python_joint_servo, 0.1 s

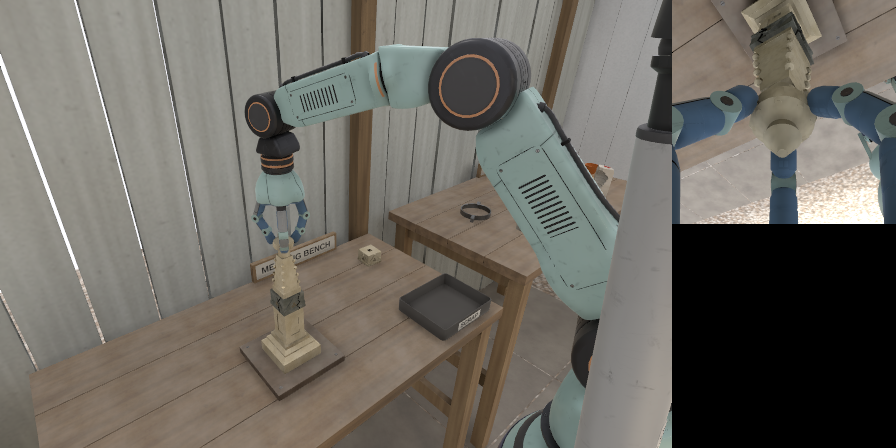R joints -18 26 76 -2 72 168, 525 171 319, -1 0 -100, -86 -52 1, 35, tips 0 -26 146, 21 12 146, -23 13 146. Torso joints 287. Base. Camera -88 518 720, 70 -55 -46, -62 -79 0
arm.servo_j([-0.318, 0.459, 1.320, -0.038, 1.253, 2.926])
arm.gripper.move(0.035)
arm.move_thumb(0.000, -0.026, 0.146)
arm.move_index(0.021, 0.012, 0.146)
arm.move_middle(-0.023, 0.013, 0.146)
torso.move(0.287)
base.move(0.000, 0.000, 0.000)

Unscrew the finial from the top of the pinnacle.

arm.servo_j([-0.319, 0.458, 1.320, -0.039, 1.254, 2.809])
arm.gripper.move(0.019)
arm.move_thumb(0.000, -0.011, 0.141)
arm.move_index(0.003, 0.002, 0.137)
arm.move_middle(-0.004, 0.002, 0.137)
